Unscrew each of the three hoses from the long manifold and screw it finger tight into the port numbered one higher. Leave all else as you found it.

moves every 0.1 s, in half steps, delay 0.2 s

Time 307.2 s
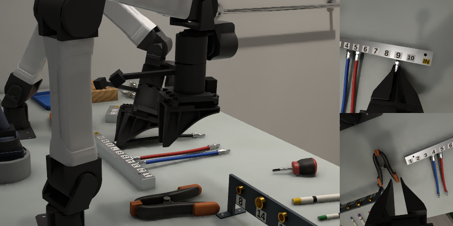C518 R498595496497600500463499593021 L470618558472590467449515585010

L499490503522502510509
L503484501494502496500
L504486498454500474500
L504488498417500453500
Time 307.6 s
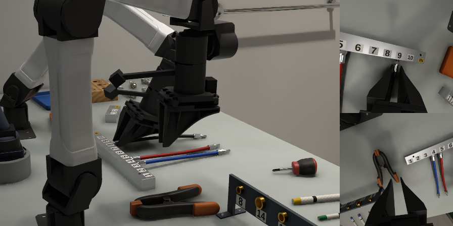C518 R498595496497600500463499593021 L470618559457590495449480584019

L503490501393498437500
L506494498389498435500
L502496495412498448500
L498494496445500467487
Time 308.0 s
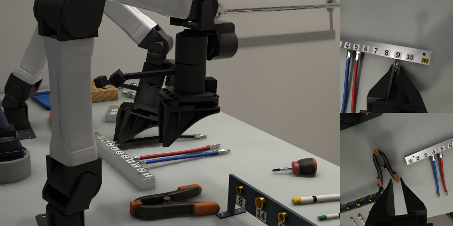C518 R498595496497600500463499593021 L471617559481586453450533580019

L497500499478500485500
L496506502507500501500
L497508503547500523500
L496508506587502545500
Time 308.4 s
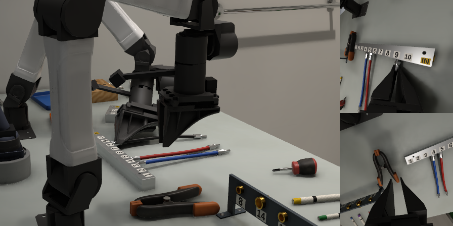C518 R498595496497600500463499593021 L471618558495570429459563565010

L497508508613502560500
L496504511616502563500
L498502510590502548500
L499498507558502529510
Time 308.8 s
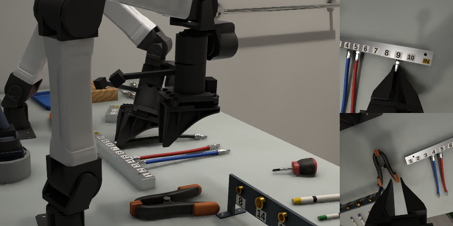C518 R498595496497600500463499593021 L470618558473590467448515584010

L499490503522502510509
L502482499493502494500
L503488497454500474500
L505490496417500453500
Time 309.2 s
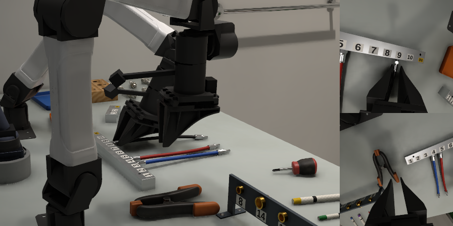C518 R498595496497600500463499593021 L470618560458590495449481584019

L502492499393498439500
L504492498388498433500
L501494497412498447500
L498494496445500467487
